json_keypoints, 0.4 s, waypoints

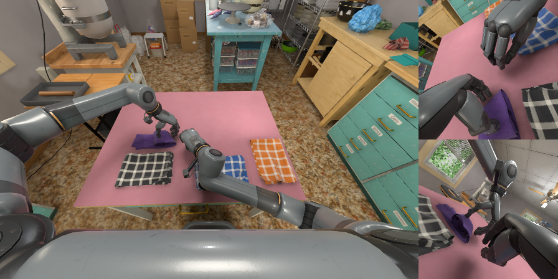R 476 104 180, 44 27 -85, 72 46 52, 6, tips 17 35 123, 25 59 125, 6 58 125, -14 59 121. L 532 204 168, -17 31 -93, -42 84 36, 51, tips 16 -13 124, 27 -81 125, 6 -81 125, -16 -81 121. Base. Head 0 54. Camera 123 0 695, 58 0 -81, 0 -100 0
{"right": {"points": [422.8, 71.5, 283.1, 466.2, 98.1, 173.6, 485.3, 110.3, 187.3], "thumb": [17.2, 35.4, 123.2], "index": [24.5, 58.5, 124.8], "middle": [5.6, 58.3, 124.5], "ring": [-13.6, 58.8, 121.3]}, "left": {"points": [552.8, 166.1, 280.4, 517.5, 233.5, 181.1, 547.3, 174.0, 155.6], "thumb": [16.2, -12.9, 123.6], "index": [26.6, -80.6, 124.7], "middle": [5.6, -80.8, 124.7], "ring": [-15.6, -80.9, 121.0]}, "base": [0.0, 0.0, 0.000], "head": [-0.001, 0.949]}

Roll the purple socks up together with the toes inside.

{"right": {"points": [422.8, 71.5, 283.1, 466.2, 98.1, 173.6, 485.3, 110.3, 187.4], "thumb": [17.3, 35.3, 123.2], "index": [24.2, 57.8, 125.1], "middle": [5.6, 58.5, 124.6], "ring": [-14.0, 59.0, 121.3]}, "left": {"points": [554.3, 163.7, 258.5, 518.0, 233.6, 161.1, 547.6, 174.5, 133.9], "thumb": [16.3, -13.2, 123.6], "index": [26.5, -80.4, 124.8], "middle": [5.6, -80.2, 124.7], "ring": [-15.5, -80.7, 121.1]}, "head": [-0.001, 0.946]}
